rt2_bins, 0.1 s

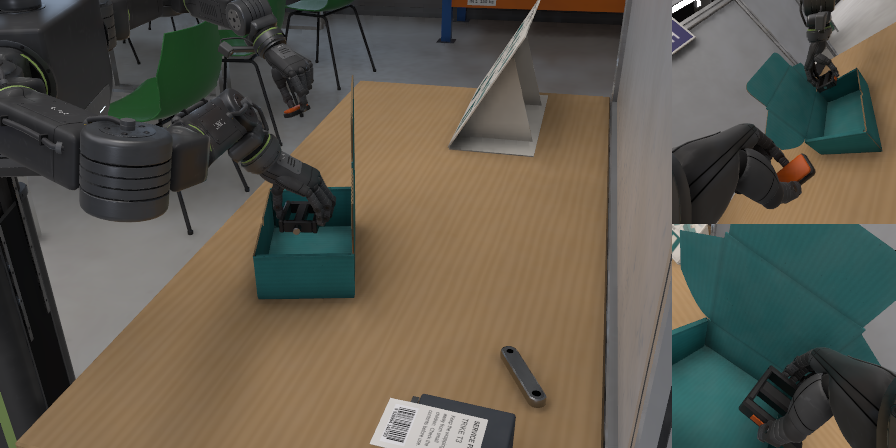R 464 -96 127, 0 16 -99, 100 -5 -1, 55, tips 13 4 105, 17 71 106, 3 71 105, -10 70 102, -23 69 92. L 444 211 196, 20 -9 -98, -64 74 -20, 11, tips 13 -22 104, 12 -56 105, 6 -37 53, -8 -35 47, -18 -34 43. Base. Camera 541 -1119 664, -2 88 -48, 100 0 -4

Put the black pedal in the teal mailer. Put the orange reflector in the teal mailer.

0 128 128 128 128 128 128 128 128 128 128 128 128 128 128 128 128 128 128 128 128 128 128 128 128 128 128 128 128 255 128 128 128 128 128 128 128 128 128 128 128 128 128 128 128 128 128 128
